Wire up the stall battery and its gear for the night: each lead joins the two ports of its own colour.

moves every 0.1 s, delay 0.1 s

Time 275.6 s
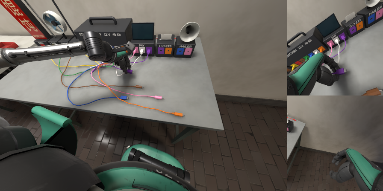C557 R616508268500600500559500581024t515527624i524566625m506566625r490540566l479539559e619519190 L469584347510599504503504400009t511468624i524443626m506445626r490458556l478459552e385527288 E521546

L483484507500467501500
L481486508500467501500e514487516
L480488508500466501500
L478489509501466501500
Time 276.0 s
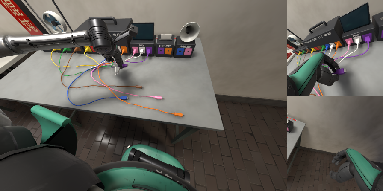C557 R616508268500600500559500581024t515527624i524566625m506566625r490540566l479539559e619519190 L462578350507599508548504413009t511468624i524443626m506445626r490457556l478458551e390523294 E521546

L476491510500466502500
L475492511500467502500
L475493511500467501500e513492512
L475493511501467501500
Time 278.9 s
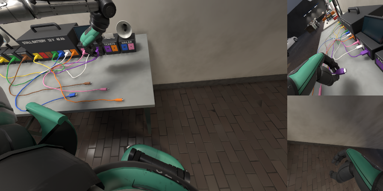C557 R616508268499600500559500581024t515527624i524566625m506566625r490540566l479539559e618519191 L434570363490599509598508518009t512468624i524443626m506445625r490457556l478458551e403513305 E521546

hold
hold
hold
hold
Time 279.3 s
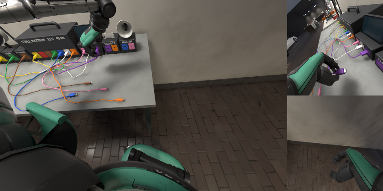C557 R616508268500600500559500581024t515527624i524566625m506566625r490540566l479539559e620519190 L434570363491599509598507518009t512468624i524443626m506445625r490457556l478458551e404513304 E521546

hold
hold
hold
hold
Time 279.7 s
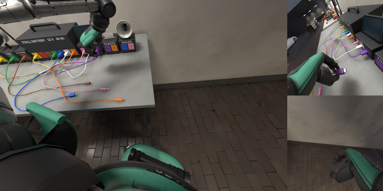C557 R616508268500600500559500581024t515527624i524566625m506566625r490540566l479539559e619519190 L434570363491599509598507518009t512468624i524443626m506445625r490457556l478458551e404513304 E521546

hold
L503507501
L505516504
L504525509501500500500
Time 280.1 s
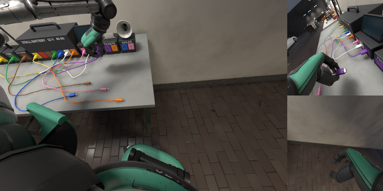C557 R616508268500600500559500581024t515527624i524566625m506566625r490540566l479539559e619519191 L435573363491599509598507518009t512468624i524443626m506445625r490457556l478458551e405514305 E521546

L502528513
L501524515
L500517514
L500508509
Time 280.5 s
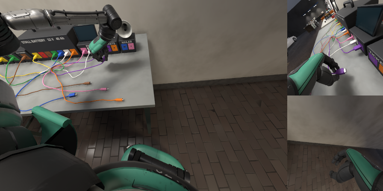C557 R616508268500600500559500581024t515527624i524566625m506566625r490540566l479539559e619519190 L436583369491599510598507518009t512468624i524443626m506445625r490457556l478458551e409517309 E521546

hold
hold
hold
L500500500
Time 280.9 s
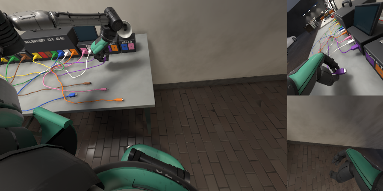C557 R616508268500600500559500581024t515527624i524566625m506566625r490540566l479539559e619519190 L436584370491599510598507518009t512468624i524443626m506445625r490457556l478458551e410517309 E521546

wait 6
L501499499
hold
hold
hold
L499500510500497500500
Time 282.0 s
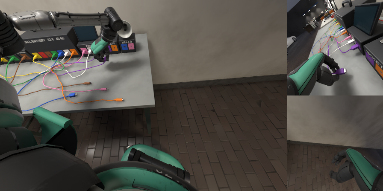C557 R616508268500600500559500581024t515527624i524566625m506566625r490540566l479539559e619519190 L436584370491599510598507518009t512468624i524443626m506445625r490457556l478458551e410517309 E521546

L498500521500494500500
L498500526500493500500e523501511
L498500526501493500500e525500511
L498499525501493500500
